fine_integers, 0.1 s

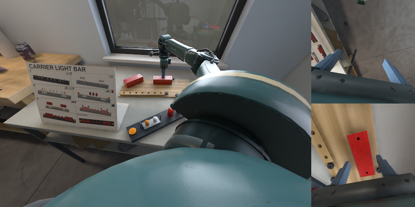R 457 -623 85, 0 0 -100, 61 -79 0, 68. L 482 231 285, 0 0 -100, 0 100 0, 110. Base. Head -52 46. Camera 79 -63 472, 43 -55 -72, -78 -62 0
45655,-62311,8528,29710,10155,-9,6777,48223,23112,28543,-1,31416,-5,11000,0,0,0,-8994,7999

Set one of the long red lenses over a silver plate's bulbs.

45655,-62311,6928,29710,10148,-5,6777,48225,23113,28529,-1,31418,-5,11000,6,-6,1,-8990,7999
